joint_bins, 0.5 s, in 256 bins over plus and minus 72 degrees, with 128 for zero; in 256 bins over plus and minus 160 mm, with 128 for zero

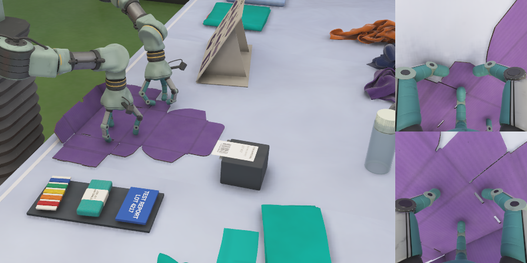R joints 81 15 -96 67 -123 94 9, 581 -77 817, -1 0 -100, -96 -29 1, 86, tips 0 -51 147, 44 25 146, -44 26 147. L joints 86 24 -110 65 -100 62 -1, 646 152 806, 19 -18 -97, 89 -38 24, 46, tips 0 31 133, 27 -16 132, -26 -15 133. Torso joints 346. Base. Camera 1157 -1378 1656, -21 83 -51, 97 26 3

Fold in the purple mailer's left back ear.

128 128 128 128 128 128 128 127 128 128 128 128 128 128 129 127 127 117 144 149 132 149 116 99 81 128 128 128 128 129 128 128 128 128 128 128 128 128
